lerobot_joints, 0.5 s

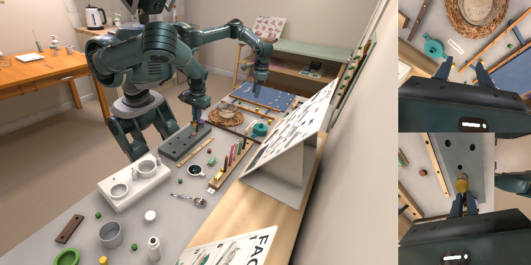R joints 114 5 -119 119 -79 55 14, 294 13 103, 0 1 -100, -100 0 0, 10. L joints 112 63 -115 105 -82 82 70, 442 323 163, 1 -1 -100, -50 86 -1, 54. Torso joints 364. Base. Camera 741 -650 605, -44 68 -59, 82 57 4
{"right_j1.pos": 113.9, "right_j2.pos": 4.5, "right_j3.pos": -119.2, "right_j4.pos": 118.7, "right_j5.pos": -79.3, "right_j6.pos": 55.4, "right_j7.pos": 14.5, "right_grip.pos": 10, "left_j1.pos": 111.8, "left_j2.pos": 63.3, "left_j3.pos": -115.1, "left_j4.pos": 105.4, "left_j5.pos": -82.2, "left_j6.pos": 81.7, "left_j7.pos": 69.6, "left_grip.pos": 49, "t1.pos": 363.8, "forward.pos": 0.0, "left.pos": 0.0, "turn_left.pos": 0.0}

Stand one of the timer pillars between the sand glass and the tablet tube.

{"right_j1.pos": 113.2, "right_j2.pos": 4.7, "right_j3.pos": -119.5, "right_j4.pos": 118.0, "right_j5.pos": -78.8, "right_j6.pos": 55.7, "right_j7.pos": 13.4, "right_grip.pos": 0, "left_j1.pos": 111.8, "left_j2.pos": 63.3, "left_j3.pos": -115.1, "left_j4.pos": 105.4, "left_j5.pos": -82.2, "left_j6.pos": 81.7, "left_j7.pos": 69.6, "left_grip.pos": 49, "t1.pos": 363.9, "forward.pos": -0.1, "left.pos": -0.3, "turn_left.pos": 0.0}
